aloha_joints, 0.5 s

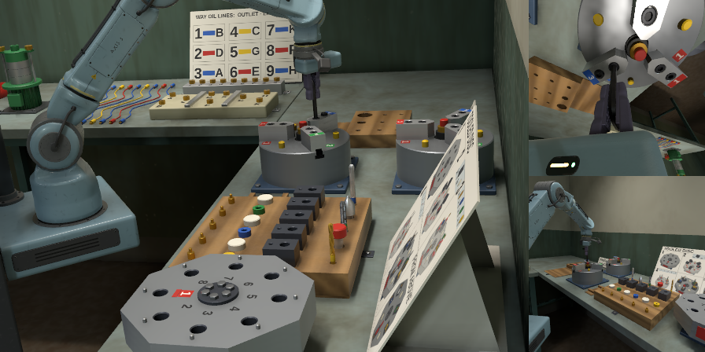R joints 14 36 1 78 -22 78 -131, 627 -130 186, 1 1 -100, -99 -10 -1, 7. Torso joints 458. Base. Camera -163 -1643 622, 37 86 -35, 90 -42 -9
[0.242, 0.624, 0.022, 1.361, -0.387, 1.360, -2.279, 0.10, 0.458, 0.000, 0.000, 0.000]

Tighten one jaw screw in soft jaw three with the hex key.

[0.220, 0.623, -0.008, 1.357, -0.369, 1.365, -2.276, 0.00, 0.457, 0.000, 0.000, 0.000]
